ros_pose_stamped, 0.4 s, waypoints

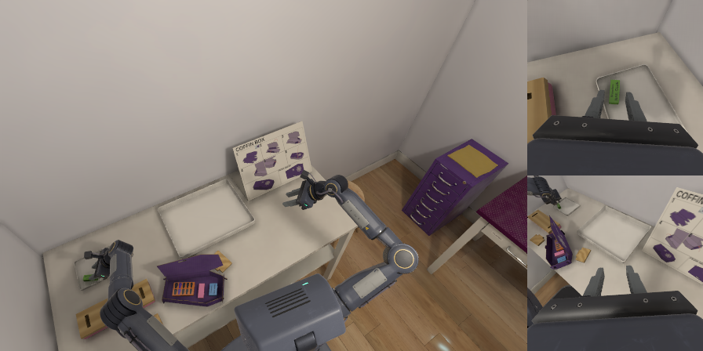R 471 -341 325, 54 48 -69, 67 -74 0, 40. L 696 452 62, 27 65 -71, 92 -39 -1, 38. Base. Camera -94 131 1319, 55 -34 -76, -50 -87 3
right_pose: {position: {x: 0.4712, y: -0.3411, z: 0.3250}, orientation: {x: -0.858, y: -0.329, z: -0.367, w: 0.141}}
right_gripper: {position: 0.0400}
left_pose: {position: {x: 0.6958, y: 0.4516, z: 0.0621}, orientation: {x: -0.771, y: -0.509, z: -0.318, w: 0.214}}
left_gripper: {position: 0.0381}
base: {forward: 0.0000, left: 0.0000, turn_left: 0.000}

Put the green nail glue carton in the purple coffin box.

right_pose: {position: {x: 0.4717, y: -0.3407, z: 0.3250}, orientation: {x: -0.858, y: -0.329, z: -0.367, w: 0.141}}
left_pose: {position: {x: 0.7080, y: 0.4780, z: 0.0232}, orientation: {x: -0.770, y: -0.513, z: -0.317, w: 0.211}}
left_gripper: {position: 0.0161}
